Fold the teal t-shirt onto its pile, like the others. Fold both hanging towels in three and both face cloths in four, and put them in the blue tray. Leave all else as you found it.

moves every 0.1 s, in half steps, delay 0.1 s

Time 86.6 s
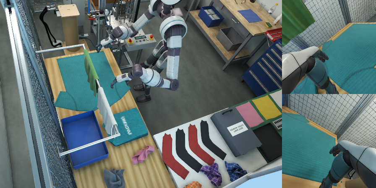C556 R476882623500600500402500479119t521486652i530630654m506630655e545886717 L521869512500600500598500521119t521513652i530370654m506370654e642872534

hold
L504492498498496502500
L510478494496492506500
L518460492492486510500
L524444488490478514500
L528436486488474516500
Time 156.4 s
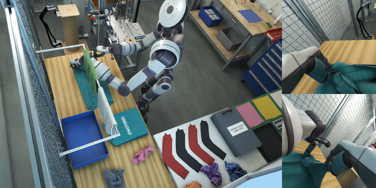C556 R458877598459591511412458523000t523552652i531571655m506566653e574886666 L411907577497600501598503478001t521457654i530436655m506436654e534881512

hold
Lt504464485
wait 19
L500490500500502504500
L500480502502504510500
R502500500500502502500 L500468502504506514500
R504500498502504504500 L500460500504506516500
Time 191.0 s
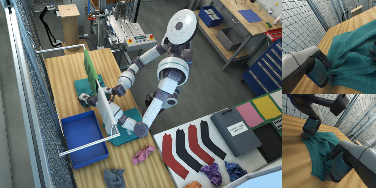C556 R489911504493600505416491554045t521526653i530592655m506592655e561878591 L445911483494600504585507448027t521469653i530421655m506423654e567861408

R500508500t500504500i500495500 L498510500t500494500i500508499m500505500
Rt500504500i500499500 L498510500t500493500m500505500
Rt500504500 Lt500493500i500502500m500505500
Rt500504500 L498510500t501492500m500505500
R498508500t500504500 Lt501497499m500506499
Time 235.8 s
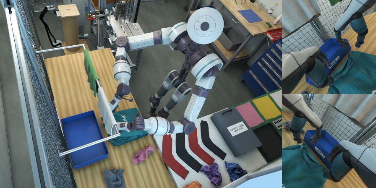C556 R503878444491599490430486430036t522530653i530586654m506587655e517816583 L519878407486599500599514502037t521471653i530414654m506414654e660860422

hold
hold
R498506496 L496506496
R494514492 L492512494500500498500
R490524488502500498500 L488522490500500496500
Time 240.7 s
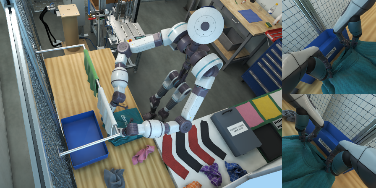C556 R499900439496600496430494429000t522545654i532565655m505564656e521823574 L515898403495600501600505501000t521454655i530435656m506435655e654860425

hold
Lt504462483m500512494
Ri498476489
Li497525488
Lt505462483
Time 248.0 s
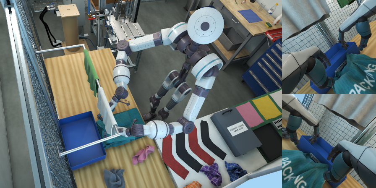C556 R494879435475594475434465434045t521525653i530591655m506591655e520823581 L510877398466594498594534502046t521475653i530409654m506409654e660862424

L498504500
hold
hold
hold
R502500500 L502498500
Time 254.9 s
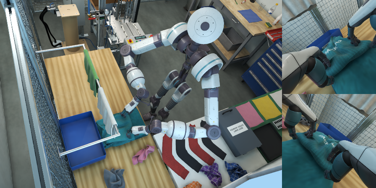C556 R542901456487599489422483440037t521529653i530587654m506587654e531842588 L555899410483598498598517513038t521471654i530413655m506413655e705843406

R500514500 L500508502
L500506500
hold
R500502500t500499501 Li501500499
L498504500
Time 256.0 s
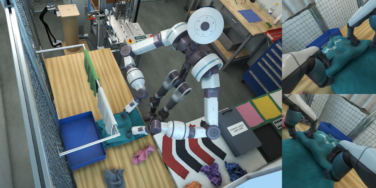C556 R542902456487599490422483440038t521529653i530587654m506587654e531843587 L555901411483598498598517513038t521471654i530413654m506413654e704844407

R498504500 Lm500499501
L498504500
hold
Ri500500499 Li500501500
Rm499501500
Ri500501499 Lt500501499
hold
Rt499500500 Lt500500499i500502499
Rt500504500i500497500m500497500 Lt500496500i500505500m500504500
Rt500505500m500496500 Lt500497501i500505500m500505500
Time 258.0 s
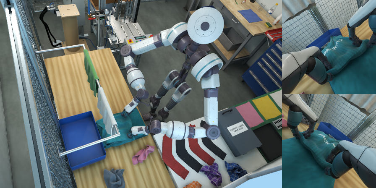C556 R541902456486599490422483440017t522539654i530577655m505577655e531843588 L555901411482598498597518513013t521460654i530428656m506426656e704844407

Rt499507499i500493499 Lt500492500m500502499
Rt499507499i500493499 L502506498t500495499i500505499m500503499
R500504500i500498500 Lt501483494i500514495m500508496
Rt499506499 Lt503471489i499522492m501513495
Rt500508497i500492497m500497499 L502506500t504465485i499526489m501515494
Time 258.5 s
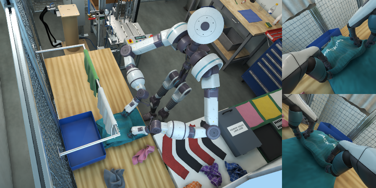C556 R542902456486599490422483440010t522545654i530574656m505577654e531843587 L555901411482598498597518513005t521455654i530431655m506429655e704844407

Rt501519493i499483494m501493497 Lm501514494
Rt503529487i499477491m501489496 L502506498
Rt503530486i499476490m501489496
Rt503530487m500491497 L502506498
Li501525489
hold
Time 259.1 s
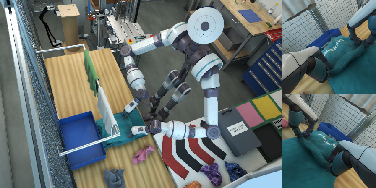C556 R542902456486599490422483440004t522549653i528572655m506573653e531843587 L555900411482598498597518513003t521455654i528432655m506431655e704844407

Lt505466485
hold
L502506500
hold
hold
hold
hold
R500506500
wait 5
R500504502
hold
hold
R500506500
hold
hold
R500504502500500500500 L502504500
R500498502498500502500 L504498500500500500500
R502490502498500504500 L506492500498500504500
R506480504496500506500 L510482504498500508500
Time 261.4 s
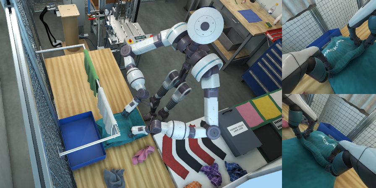C556 R542902456485598489422481440003t522549653i528572655m505573653e531843588 L555900411482598498597518513003t521455653i529432655m506431655e705844407

R510470508494500508500 L514472506498500510500
R514470512492500510500 L520470510498500512500
R518476516490498512500 L526476516500500514500
R522486518490498514500e504506520 L530486516498498516500
R524492520488500516500e508510518 L534492518498500518500
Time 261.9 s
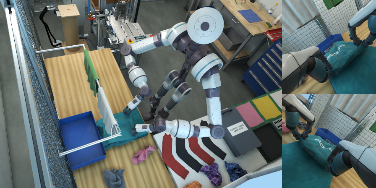C556 R544895459477596482425470441003t522549652i528572655m505573653e532843591 L560893413471596496595529513003t521454653i529432656m506431655e713842407

R528496520488500516500e512516518 L536498520498500518500
R528500522490500514500e514518518 L536500520498500518500
R528502522492500512500e514516516 L534502520498500516500
R526502522492500512500e514516516 L534500520498500514500
R528502522492500512500e514516514 L534502520498500514500
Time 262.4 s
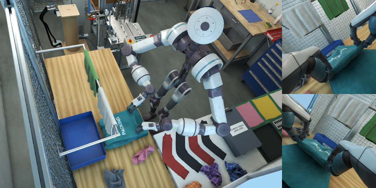C556 R551893464465590472430455445003t522549652i528572655m505573654e534847596 L568891418456590494589544512002t521454653i529432656m506431655e728844415

R528504522492500510500e514516514 L534504520498500512500
R522502516494500508500e512512510 L528502516500500510500
R516502512496500506500e508510506 L518502512500500508500
R508504506e504506502 L510504506
hold
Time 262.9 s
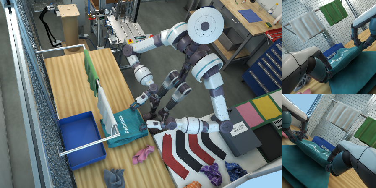C556 R556893468458585467433447447003t522549652i528573655m505573654e537850600 L575892422448585493584552512002t521454653i529431656m506431655e738847424

hold
hold
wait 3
R500500500
L500500502
hold
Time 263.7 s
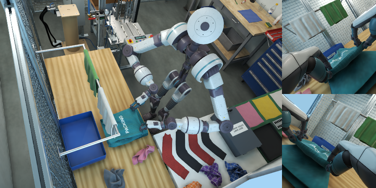C556 R556893468458585467433447447003t522549652i528573655m505573654e537850600 L575892422448585492584552512002t521454653i529431656m506431655e739847425

hold
hold
R502504502 L502504502
R506508504498500502500 L506510504500500502500
R510514506 L510516506500500504500
R512518508496502504500 L514518508500500506500
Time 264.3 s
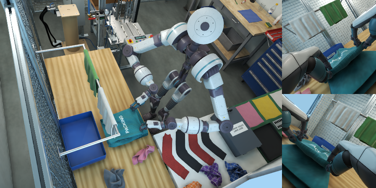C556 R557894469458585467434447448003t522549652i528573655m505573654e538851600 L575892422448585492584553512002t521454653i529431656m506431655e739848426

R514520510496502504500 L514518508500502506500
R514520510496500504500 L514518508498502506500
R510514506 L512516506
R508512504498500502500 L508512504500500502500
R504506502 L504506502
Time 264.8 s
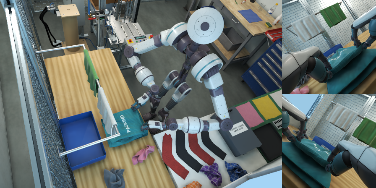C556 R560899471456582465435443450003t522549652i528573655m505573654e541854602 L578897424444582492582557511002t521454653i529431656m506431655e743851432

hold
hold
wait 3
R500498500t503528487 L500498500t504468486i500525489
Rt502516493i501486494m501497498e496494496 L500496500t503480492i500514493m500504496
R500496500t500495499i502502498m500506500 Lt501502498i501496498m500492499
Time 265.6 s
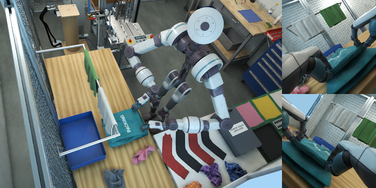C556 R560899471455582465435443450003t522550652i528573655m505573654e541855602 L579898425444582492581557511002t521454653i528431656m506431655e744851433

R500496500t500482501i502512500m500512501 L500496500t501515500i502484500m500486499
R502498502t499480501i501514500m500512501 Lt500518501i501483499m500485500
Rt499483502i500512501 L500496500t500516501i501486499
R500496500t500494500i500504500m500502500 L500496500t500506501i500495500m500496501
R502496500 L502496500t500501500i500500501
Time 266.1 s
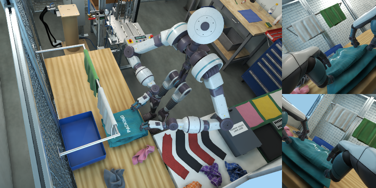C556 R560898471455582465435443450037t521529653i530587655m506587655e541854601 L579897425444582492581557511037t521471653i530413654m506414654e744851432

R510498504t500501500i500499500 L510498504t500499500
R522500508t500501500 L520500508t500499500
R528500512 L526500512
R528498512e506508498 L528500512
R526500510e506506496 L528500510
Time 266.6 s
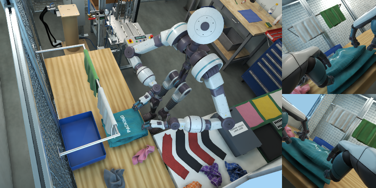C556 R564898473455582464435443450036t521530653i530586655m506586655e542856602 L583896426443582492581557511036t521470653i530414655m506414655e747849434

R524500508e508508496 L526502510
R524500510e510510498 L524500510
R526500512 L524498512
R520484508 L518482508
R510466504 L510466504
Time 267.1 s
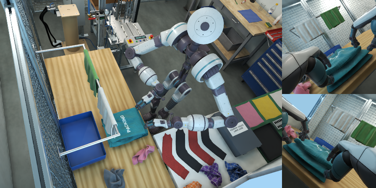C556 R571897476455582464435443450036t521530653i530586655m506586654e544858602 L590896429444582492581557511036t521470653i530414655m506414655e754847438

R506458502e492490492 L506458502
R504460502e490490490 L506460502
R506458502e492492492 L506458504
R506462504e496496492 L506462502
R504472502 L502474502500500502500
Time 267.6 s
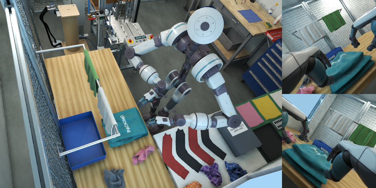C556 R573887476455582464435443450035t521530653i530586655m506586654e543856600 L592885430444582492582557511036t521470653i530414655m506414655e757842436

hold
hold
L500500498
hold
Re518516512
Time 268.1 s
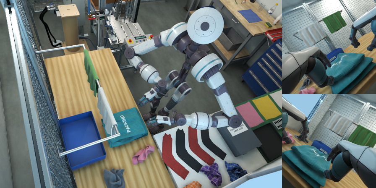C556 R573884477455582465435443450035t521530653i530586655m506586654e542856600 L592883430443582492581557511036t521470653i530414655m506414655e758841435

Re536534526
R502502500e548540533
Re550538533
Re550536531
Re552538531
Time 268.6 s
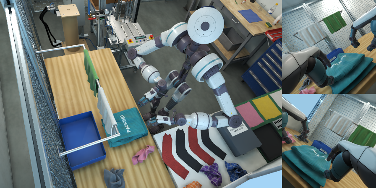C556 R573884476455582465435443450035t521530653i530586655m506586654e551863606 L592883430443582492581558511036t521470653i530414655m506414655e758841435

R500500500e554538529
Re554534527
Re556532525
Re560532525
Re562532523
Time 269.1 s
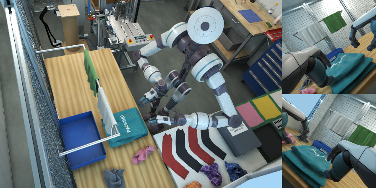C556 R573884476455582465435443450035t521530653i530586655m506586654e565873613 L592883430443582492581558511036t521470653i530414655m506414655e758841435

Re546522517
hold
hold
hold
R490494498494502498500t500498500i500502500m500502500 L492494492506498502500t500501500i500498500m500498500
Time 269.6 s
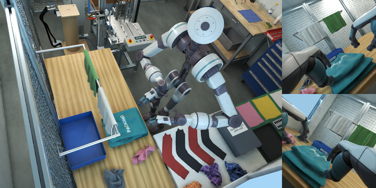C556 R573884477455582465435443450035t521530653i530586655m506586654e574877616 L592883430443582492581558511036t521470653i530414655m506414655e758841435

R480484494488504498500 L486486482512496506500t500502500
R468474492480506496500t500498500 L476478472518494510500
R458468489474508494500 L470474464522492514500
R452464487470508494500 L464468460524490516500
R450464485470508494500e490494504 L464468460526490516500
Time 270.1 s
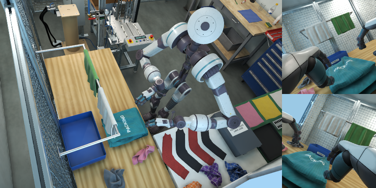C556 R566878474456577454430439463039t521528653i530588655m506588655e574877617 L586877424436577501575562523039t521472653i530412655m506412655e755842434

R450464483470508494500e488494500 L463466458526490514500
R448462483470508494500e492498498 L463466456524490514500
R448462483472508492500e496498498 L463466456524490514500
R452464485472506492500e496498496 L462468460526492514500
R454462485470504492500e496496498 L462464462528496514500
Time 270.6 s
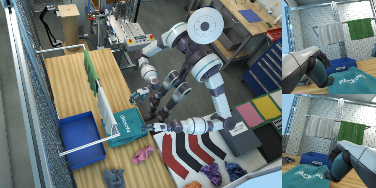C556 R552868469457566438424437485040t521528653i530588655m506588655e572876618 L576868413426566512564563544040t521472653i530412655m506412655e747848432

R454470485470504488500e496498500 L466470462528496512500
R454466483470502488500e494498496 L464466460528496512500
R454468483472502488500 L464468460528498512500
R454468485472502488500 L464468460528498510500
R452464483472502490500 L462464460528498512500
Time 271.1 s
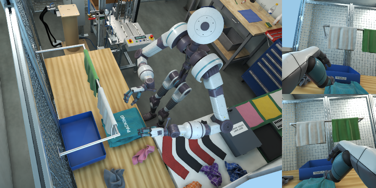C556 R540859464462553424417444502040t521528653i530588655m506588655e570875616 L566859404419552527556556561040t521472653i530412655m506412655e738848424

R452466483472502488500e496500486 L460468462528498512500
R452466481470502488500e494500482 L460466460528498510500
R452466481470502488500 L460466462528498510500
R452470481472500486500 L460468464528498510500
R454468481474498484500 L458470465530498506500
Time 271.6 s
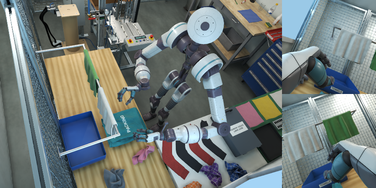C556 R528849459466535413411457517040t521528653i530588655m506588655e570876612 L555849394414535538551543575040t521472653i530412655m506412655e727844415

R452468481476498484500e490498478 L458468463530500504500
R452470481476498482500e486496476 L458470465530502504500
R450470481476498480500e488498474 L458472465530502504500
R452470481476498480500e492498472 L456472465530502502500
R450470481476498482500e490498472 L456470465530502502500
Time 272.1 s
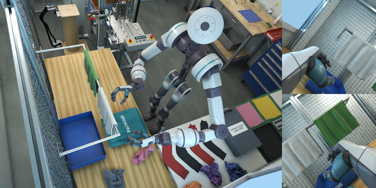C556 R515840454473520406405477522040t521528653i530588655m506588655e567875606 L544840385414519547550522583040t521472653i530412655m506412655e716836405

R450468479476498482500e490496470 L456468465528502502500
R450474479476496480500e492498466 L456476467528502502500e452442459
R450468479476496482500e490498464 L454468465530502504500e448448465
R452472479478498482500e490496464 L454474467530502502500e450456471
R458476481482498484500 L462476474524502502500e458468479
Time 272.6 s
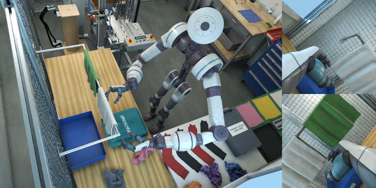C556 R502832448478503402402499522040t521528653i530588655m506588655e565875597 L532832377415502553553501585040t521472653i530412655m506412655e703820393

R470482488486498490500 L472480482516502500500e470478488
R486494494492500494500 L486494490508500498500e484490494
Le496498500
L502500500500500500500
R500500502 L502502500
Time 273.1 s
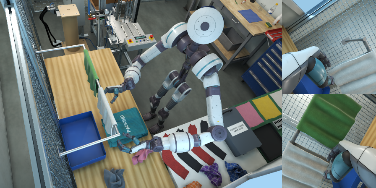C556 R497828445479495402402508521040t521528653i530588655m506588655e564874592 L527828374415496553553492584040t521472653i530412655m506412655e696814389

hold
hold
hold
hold
R502500500
R502498500
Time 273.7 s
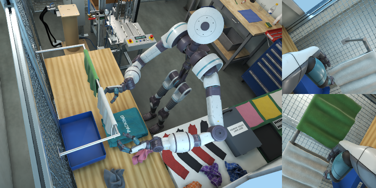C556 R497828445479496402403508521040t521528653i530588655m506588655e564874592 L527828374416496553554492584040t521472653i530412655m506412655e696814389

hold
hold
hold
R496500498 L496494500
R490498496 L492486498
R482496494 L488476494
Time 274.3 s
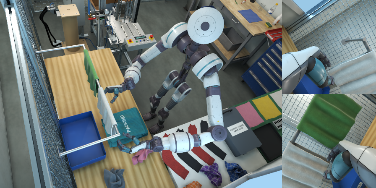C556 R496828445479496402403508521040t521528653i530588655m506588655e564874592 L526827374416496554554492584040t521472653i530412655m506412655e696814389

R478498492 L486470492
R478496492 L484466492
R478496492502500500500 L482468494
R476494490e478486492 L482466496500498500500
R478494486e480486488 L482468498
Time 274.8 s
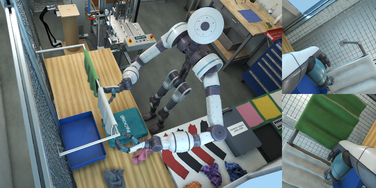C556 R491827443479496402402507521040t521528653i530588655m506588655e561872590 L522819372416496553554492584040t521472653i530412655m506412655e693810388

R480496480e486490480 L482470500
R486492474e490492474 L482470506
R496496468e494494470 L482484516
R504498464 L482494524
R510496464 L484498530
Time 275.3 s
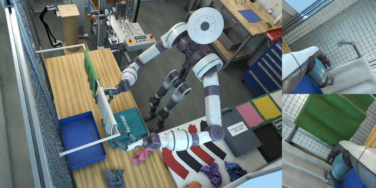C556 R487826436479496402402508521040t521528653i530588655m506588655e558869584 L517813374415496553553492584040t521472653i530412655m506412655e690811388

R512500468 L486502532
R514500474 L490506528
R510500482 L494504520
L496502510
R500502498
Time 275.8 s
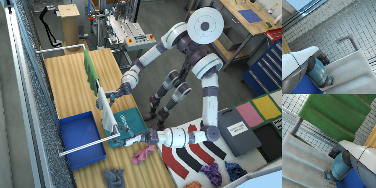C556 R490825429479496402402508521040t521528653i530588655m506588655e560870576 L515814381415496553553492585040t521472653i530412655m506412655e687822392

R500500500
hold
hold
hold
hold
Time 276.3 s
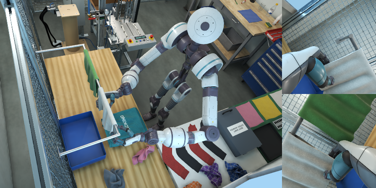C556 R490825429479496402402508521040t521528653i530588655m506588655e560870576 L515814381415496553553492585040t521472653i530412655m506412655e687823392

hold
hold
hold
hold
hold
hold
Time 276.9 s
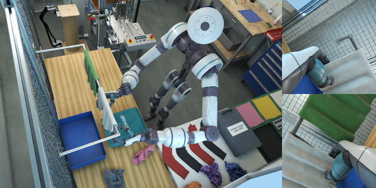C556 R490826429479496402402508521040t521528653i530588655m506588655e560870576 L515814381415496553553492585040t521472653i530412655m506412655e687823392

hold
Rt500503500i500498500m500497500 L502518500t500497500i500504500m500503500
Rt500505500i500495500m500495500 L502536502t500494500i500507500m500506500
Rm500495500 L502546502
Rt500504500i500495500m500495500 L502542502t500495500i500507500m500506500
Rt500504500i500495500m500495500 L502542502t500496500i500507500m500506500
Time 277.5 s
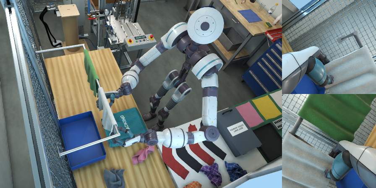C556 R490826429479497402402508521031t521532653i530584655m506584655e560870576 L515820381415496553553492584029t521467653i530418655m506417655e687825393

Ri500495500m500495500 L502542504t500496500i500507500m500506500
Rt500504500i500495500m500495500 L502524502t500495500i500507500m500506500
Rt500504500i500495500m500495500 L500508500t500495500i500507500m500506500
Rt500504500i500495500m500495500 Lt500495499i500507499m500506499
Rt500504500i500495500m500495500 Lt500495500i500508499m500506499
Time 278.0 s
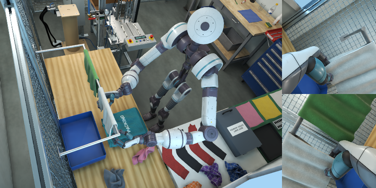C556 R490825429479496402402508521019t522537653i530577655m506576655e560870576 L515827381415496553553492585013t522461653i530428655m506426655e687828395

Rt500504500i500494500m500495500 Lt500495500i500507500m500506500
Rt500504500i500494500m500494500 Li500505500m500505500
Rt500505500i500494500m500494500 Lt500495500i500505499m500505500
Rt500505500i500493500m500494500 Lt500493500m500506500
Rt500507499i500493499m500494499 Lt500497499i500503499m500506500
